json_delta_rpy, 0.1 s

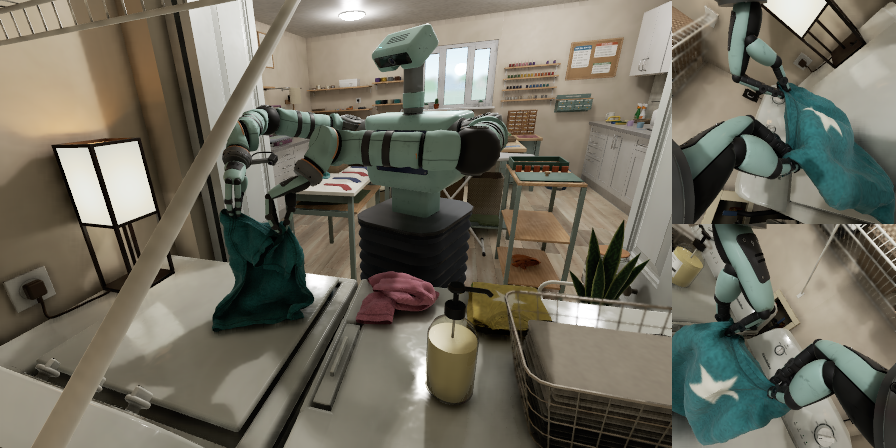R 631 -74 256, 25 9 -96, 68 69 25, 0, tips 13 29 104, 19 40 105, 4 39 105. L 587 21 226, 25 9 -96, -84 51 -17, 0, tips 13 -32 105, 18 -44 106, 2 -42 107. Base. Camera 976 555 470, -68 -65 -35, -67 74 -6

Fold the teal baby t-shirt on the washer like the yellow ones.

{"right": {"position": {"x": -9.9, "y": -3.0, "z": -7.9}}, "left": {"position": {"x": -8.9, "y": -3.1, "z": -8.5}}}
